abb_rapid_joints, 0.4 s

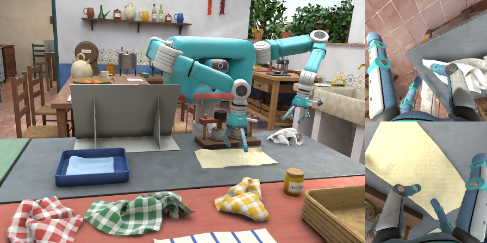R joints 85 28 -91 79 -88 71 -18, 484 -74 61, -1 0 -100, -8 -100 0, 32, tips 0 -23 123, 96 0 108, 0 23 123, -96 0 108. L joints 77 101 -109 137 -96 57 61, 238 398 71, -12 -6 -99, 97 23 -13, 27, tips 0 20 123, 95 0 110, 0 -20 124, -96 0 109. Torso joints 474. Base. Camera 1489 -644 452, -91 32 -26, 32 95 4
T_ROB_R: MoveAbsJ [85.3,28.1,-91.0,79.2,-88.0,71.3,-17.8], vmax, fine, tool0;
T_ROB_R: g_MoveTo 32.0;
T_ROB_R: Set_thumb [0.0,-22.8,123.4];
T_ROB_R: Set_index [96.2,0.0,108.3];
T_ROB_R: Set_middle [0.0,22.6,122.9];
T_ROB_R: Set_ring [-96.3,0.0,108.4];
T_ROB_L: MoveAbsJ [76.9,101.3,-108.9,136.8,-96.3,56.9,61.3], vmax, fine, tool0;
T_ROB_L: g_MoveTo 27.2;
T_ROB_L: Set_thumb [0.0,20.3,123.1];
T_ROB_L: Set_index [94.9,0.0,109.8];
T_ROB_L: Set_middle [0.0,-20.3,123.7];
T_ROB_L: Set_ring [-95.8,0.0,108.9];
Set_torso [473.9];
Set_base [0.0,0.0,0.0];

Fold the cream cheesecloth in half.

T_ROB_R: MoveAbsJ [83.8,26.6,-92.0,77.3,-89.6,69.7,-17.0], vmax, fine, tool0;
T_ROB_R: g_MoveTo 32.4;
T_ROB_R: Set_thumb [0.0,-23.4,123.6];
T_ROB_R: Set_index [96.7,0.0,108.3];
T_ROB_R: Set_middle [0.0,22.7,122.6];
T_ROB_R: Set_ring [-96.6,0.0,108.1];
T_ROB_L: g_MoveTo 26.9;
T_ROB_L: Set_thumb [0.0,20.1,123.1];
T_ROB_L: Set_index [97.0,0.0,107.8];
T_ROB_L: Set_middle [0.0,-20.2,123.7];
T_ROB_L: Set_ring [-96.1,0.0,108.7];
